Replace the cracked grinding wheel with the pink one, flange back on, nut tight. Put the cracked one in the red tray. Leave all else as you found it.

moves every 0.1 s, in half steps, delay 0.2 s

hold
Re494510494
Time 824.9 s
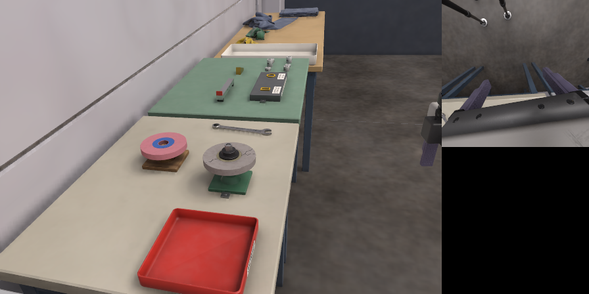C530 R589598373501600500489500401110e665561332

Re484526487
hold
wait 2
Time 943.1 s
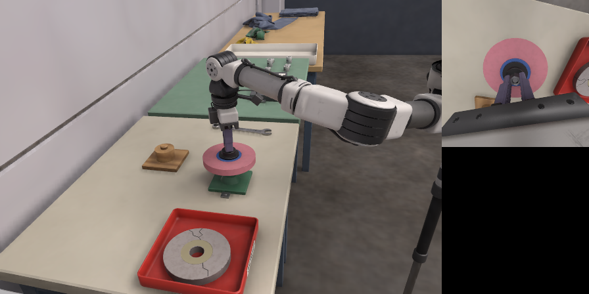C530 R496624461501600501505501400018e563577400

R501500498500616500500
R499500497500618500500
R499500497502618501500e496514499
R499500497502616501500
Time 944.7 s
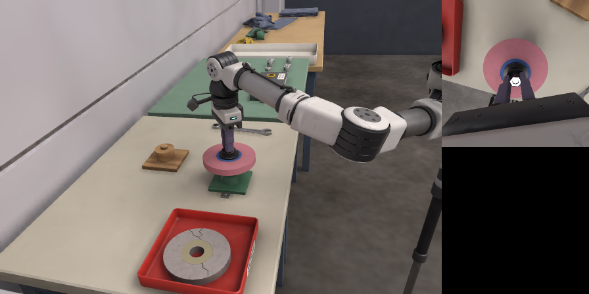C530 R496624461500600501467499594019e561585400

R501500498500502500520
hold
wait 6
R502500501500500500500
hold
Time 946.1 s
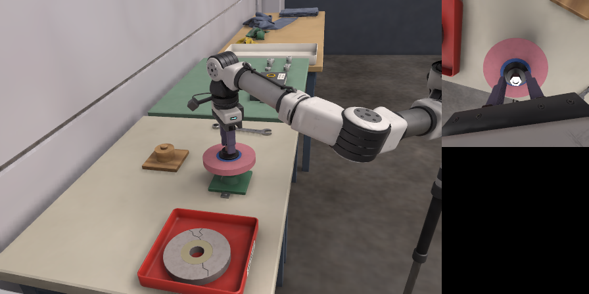C530 R496624461500600501468499595039e561585400

R504468519500464500500e501458513
R506472538500442500500e496468521
R510478554500428500500e487476530
R512482568500424500500e485476538
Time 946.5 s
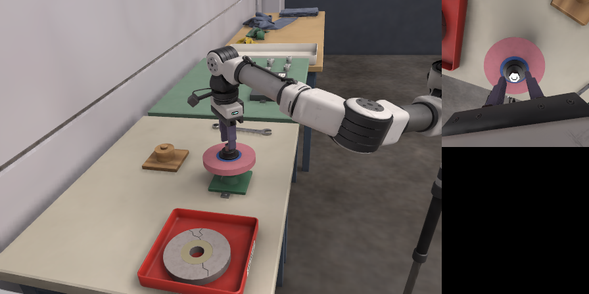C530 R496620462500600501457499590039e561580401

R517486583501424498500e481478547
R518490596500424500500e477482557
R521494605500426500500e477480564
R523500611500428500500e476486568
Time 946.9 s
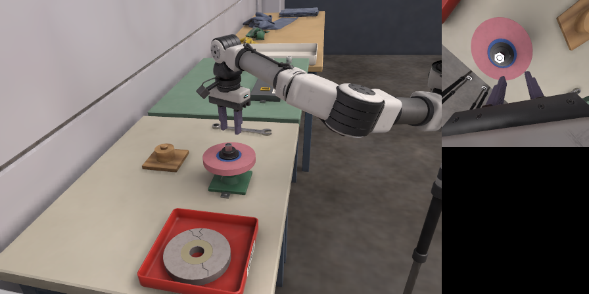C530 R499617475500600501419500558039e559575409

R522502613500430500500e478488574
R522506613501430498500e478496577
R522512613501430498500e479502582
R522516613502430501500
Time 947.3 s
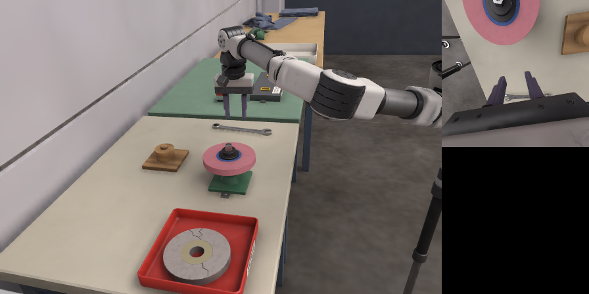C530 R504616497500600500401500511039e554571423

R521522610502430501500
R521526603500428500500
R518534593500424500500e494506578
R515540582500422500500e497506570
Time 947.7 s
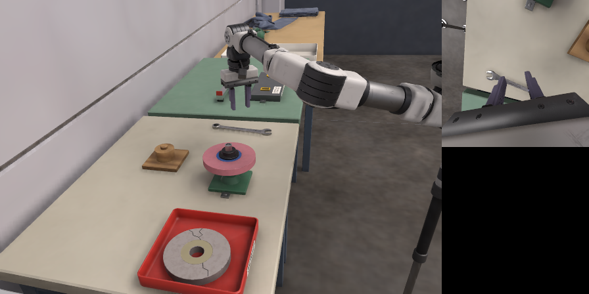C530 R508619520500600501407500464039e550572439

R512544565502424501500e498508554
R510546550503430499500
R505536532502446501500
R504524519500464500500
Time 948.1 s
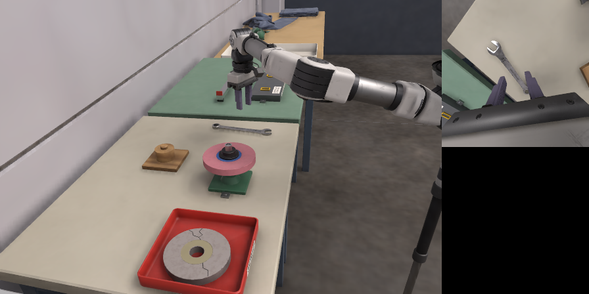C530 R512627536500600500438500422039e549574454

R502510508
R501504503500494500500
hold
hold
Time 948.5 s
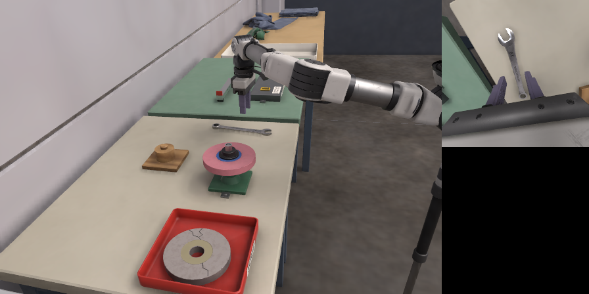C530 R513632541500600500462500407039e549576458

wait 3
R503514499
R507532500
R510554499e496520488
R510564499502498501500e494522491
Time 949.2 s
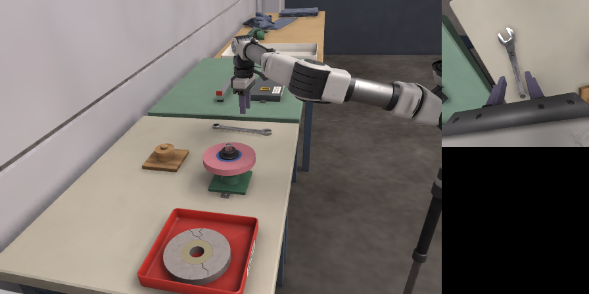C530 R513634541500600500463500407039e549578457

R507568497e494524491
R504564498
R501550498
R502538501
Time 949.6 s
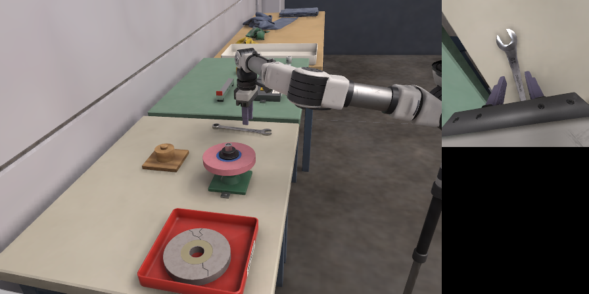C530 R515645541499600501464501407039e548581456

R500522500500498500500
R499514502
hold
hold
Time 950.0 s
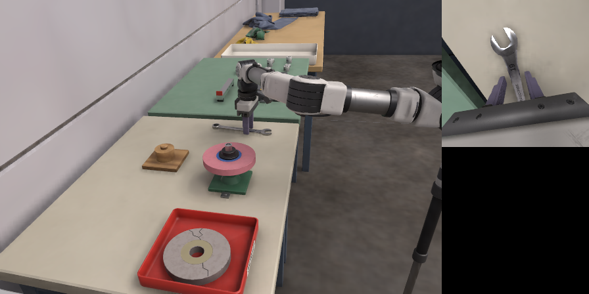C530 R515653541499600501464501407039e547585456

R500506500
R500506500501500498460
hold
hold
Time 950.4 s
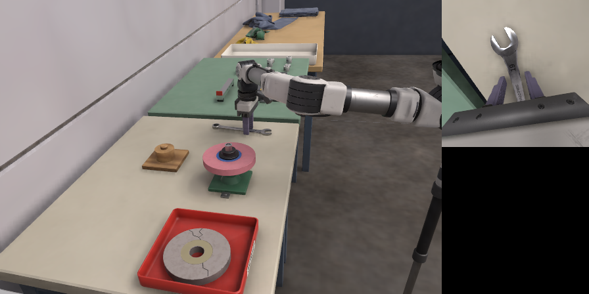C530 R515653541499600501464500407039e547586456

hold
hold
hold
hold
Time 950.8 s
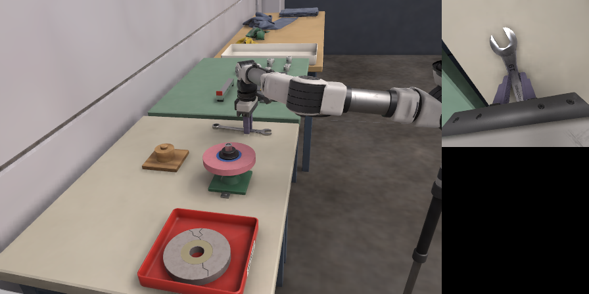C530 R515653540500600500464500407020e547586456

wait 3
R501498503
R501488503
R498468499
R498446489e504468491
R493428478
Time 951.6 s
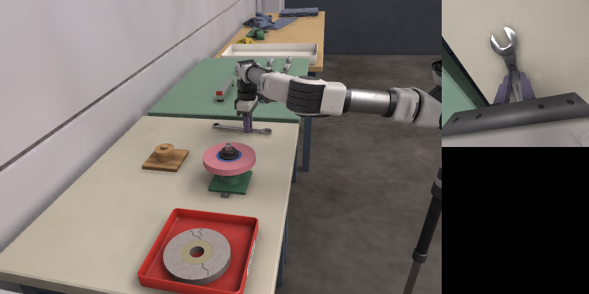C530 R515651541500600501464501407020e547585456

R489422469
R484424458500498500500
R480430446500496500500e509460461
R477438437500492500500
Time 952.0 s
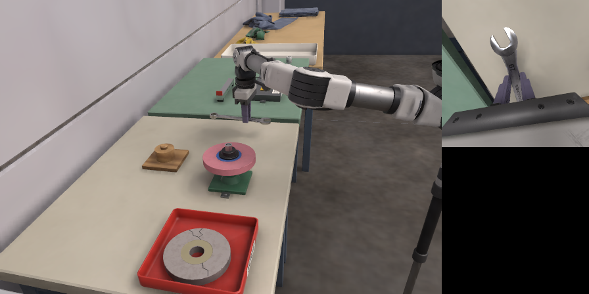C530 R513638536500600501464501407020e548579452

R474446430500490500500
R473454425500488500500
R471462421500486500500
R470466418500486500500e514480447
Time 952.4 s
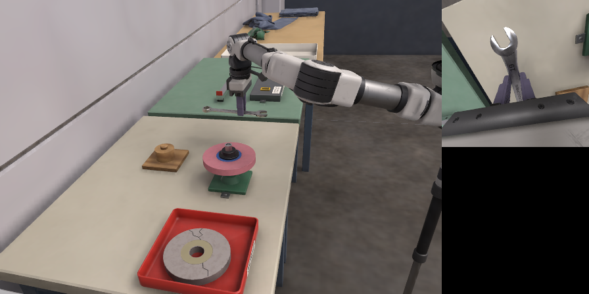C530 R508626523500600502470501405020e550573443

R469472417500486500500e514480449
R468476414499486502500e514486449
R468478414500486500500e515490452
R468480414500486500500e515492455
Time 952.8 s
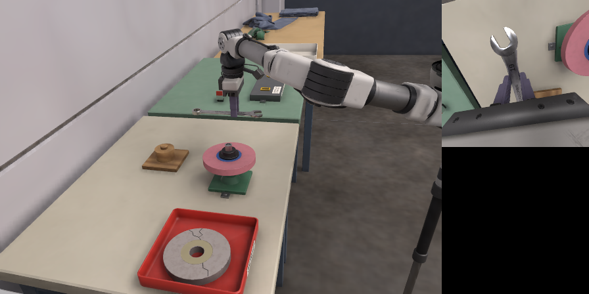C530 R502620507500600502479501402020e552569432

R468482414500486500500e513494458
R469488412500486500500e513496458
R467490411500486500500e514498461
R467492411500484500500e514500464
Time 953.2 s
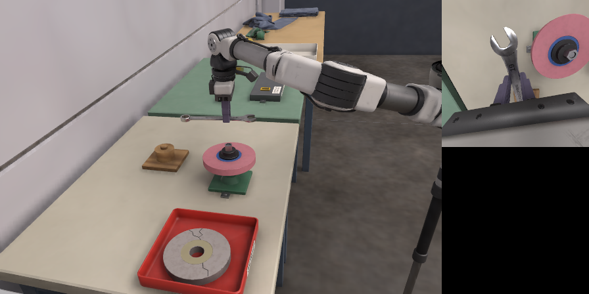C530 R495616489500600501489501401020e555568422

R466494413500484500500e514500468
R467496411500484500500e514500468
R467498411499484502500
R467502411497482501500
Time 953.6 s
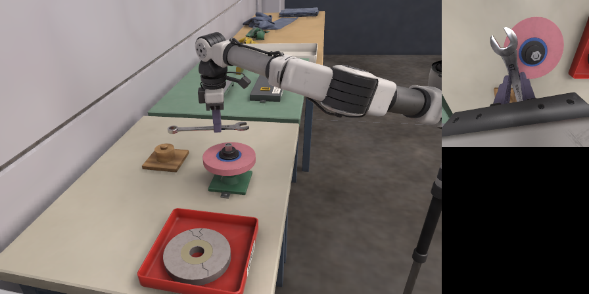C530 R488615472500600502500502400020e558568415

R468506414498478499500
R471512421500476500500e508508481
R473514429500474500500e507506486
R480514446500478500500
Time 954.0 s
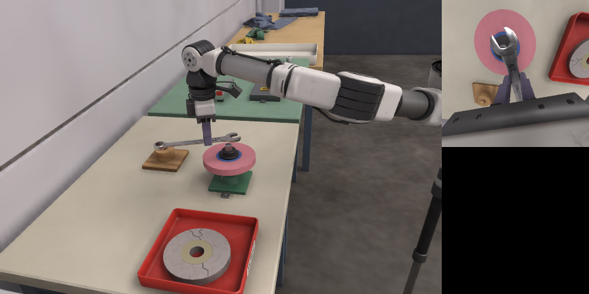C530 R481616454500600501514501401020e560569410

R488510468500484500500
R494506487
R498500496
hold
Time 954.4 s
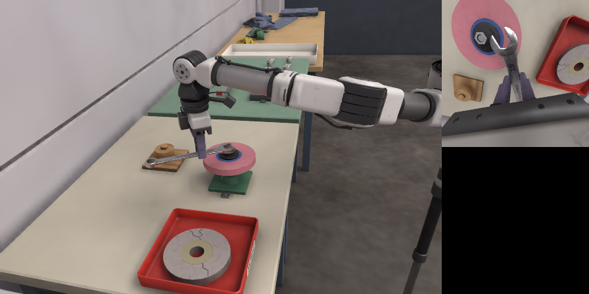C530 R478619444500600501527501404020e560571407

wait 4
R497500505
R492502509
R481504518499500502500
R475506524497500501500
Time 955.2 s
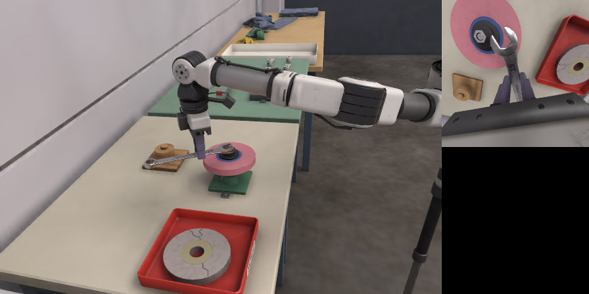C530 R477619445500600501527501404020e560571408

R473510526
R477516523497502501500
R491518518
R503518514
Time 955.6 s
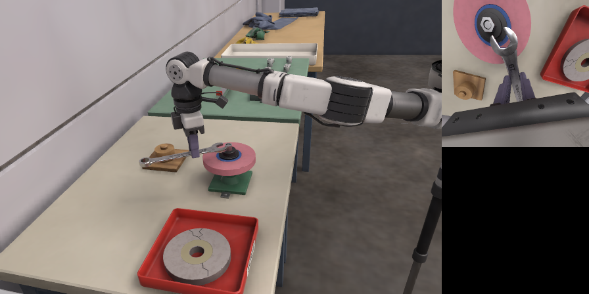C530 R473621449500600500527500404020e556573414

R512512510
R517506511
R518500512
R518498512e507490490
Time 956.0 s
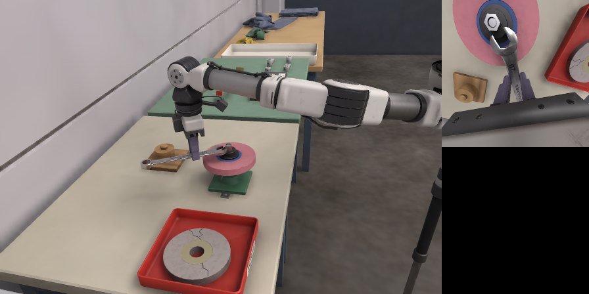C530 R473624452499600499526499403020e555575415

R517498511e508488491
R515498510
R512500508
R507498504
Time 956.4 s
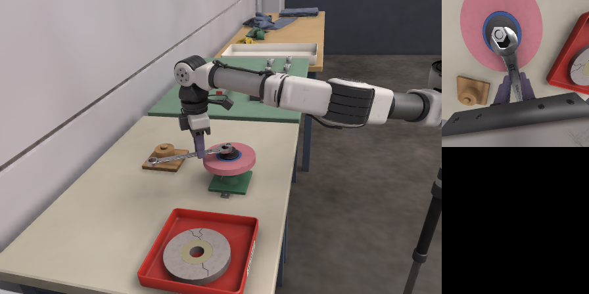C530 R477624455500600499526499403020e557573412

R503498502
hold
hold
hold
R496500499
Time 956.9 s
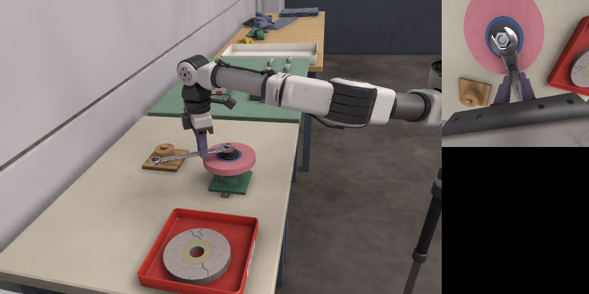C530 R478624455500600499526499403020e558573412

R491500496
R484498492
R480498487
R481496482
R484494480
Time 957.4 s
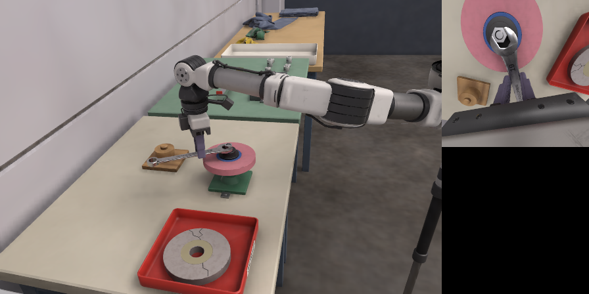C530 R476624454500600499526499403020e556573414

R495488475
R506482473
R517478471
R523478472
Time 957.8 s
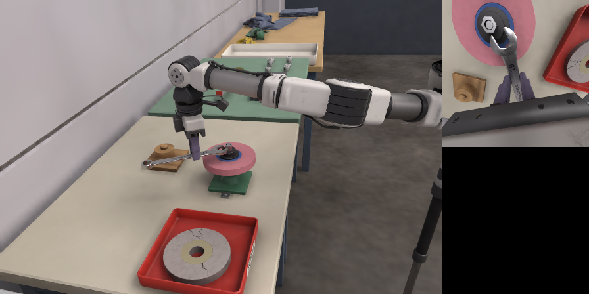C530 R474623450500600499526499403020e556574414

R520482477
R513486484
hold
hold
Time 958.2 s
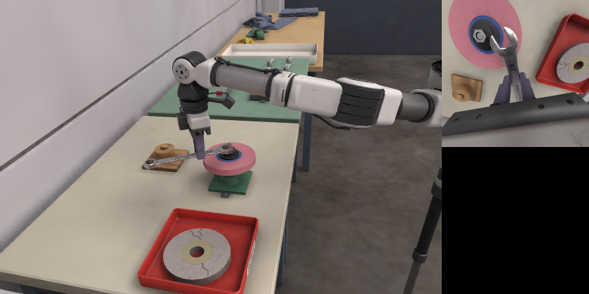C530 R477619445499600499526500403020e560572408

hold
hold
hold
R501498498
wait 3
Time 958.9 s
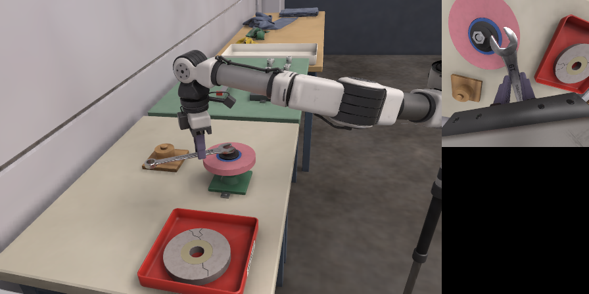C530 R478618444500600499526499403020e560571408

R497500505
R491502511e493498514
R481506518e484502528
R473508523e477508538
R473514526500500500500e476512539
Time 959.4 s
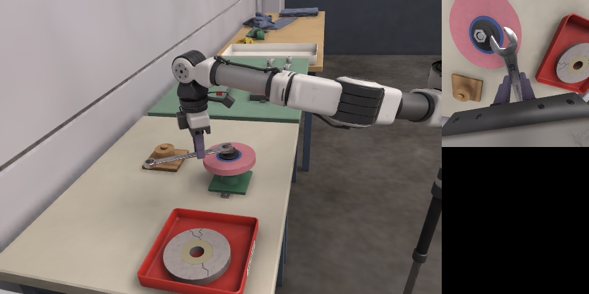C530 R477619445500600499526499403020e560571409

R479518524e485510531
R491518518
R503518514
R512512510
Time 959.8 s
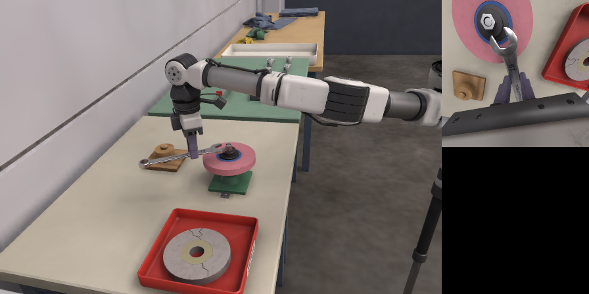C530 R472622451500600499526499403020e555574417

R517506511
R518500512
R518498512
R517498511501500498500
